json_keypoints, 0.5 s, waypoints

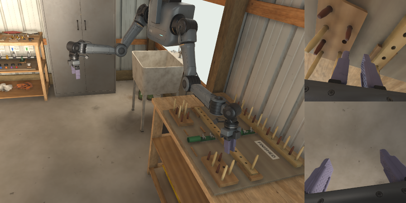R 595 -266 170, 0 0 -100, 0 100 0, 94. L 143 820 129, 2 26 -96, -100 6 0, 26. Base. Camera 984 1277 870, -50 -70 -50, -84 54 9
{"right": {"points": [595.1, -266.0, 290.5, 595.1, -323.1, 170.5, 595.1, -209.1, 170.4]}, "left": {"points": [141.4, 788.3, 244.5, 120.4, 821.0, 128.6, 166.4, 818.4, 128.7]}, "base": [0.0, 0.0, 0.000]}

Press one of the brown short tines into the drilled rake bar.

{"right": {"points": [595.0, -265.9, 290.4, 595.0, -322.9, 170.4, 595.1, -208.9, 170.4]}, "left": {"points": [161.9, 763.8, 233.6, 141.1, 796.3, 117.7, 187.1, 793.6, 117.9]}, "base": [0.1, 0.1, 0.000]}
